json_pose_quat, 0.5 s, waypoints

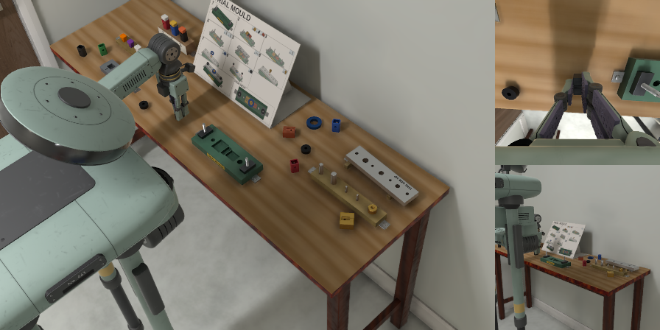R 570 396 50, 0 0 -100, 7 -100 0, 13. Base. Camera -108 -880 1437, 37 53 -76, 75 -66 -9
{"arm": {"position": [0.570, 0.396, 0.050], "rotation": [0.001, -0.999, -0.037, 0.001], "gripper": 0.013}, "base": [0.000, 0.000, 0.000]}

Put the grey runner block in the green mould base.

{"arm": {"position": [0.574, 0.291, 0.108], "rotation": [0.002, -1.000, -0.016, 0.002], "gripper": 0.000}}
